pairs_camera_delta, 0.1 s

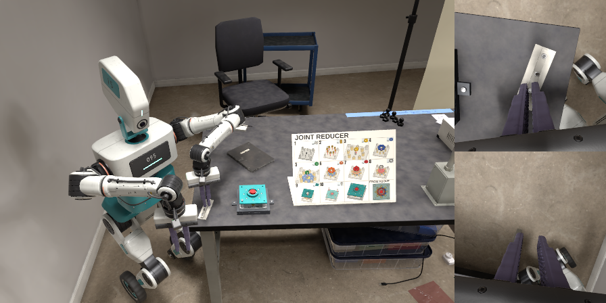R -148 315 1081, 6 81 58, -99 10 -3, 25. L -88 218 1376, 6 82 58, -97 19 -17, 7. Base. Camera 990, -6 -82 -57

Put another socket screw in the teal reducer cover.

R: rotation rx=+0.0 ry=-0.1 rz=+0.0 | L: position x=-1 y=-10 z=-7 grip=-7 | base forward=+0 left=+0 turn_left=+0.0
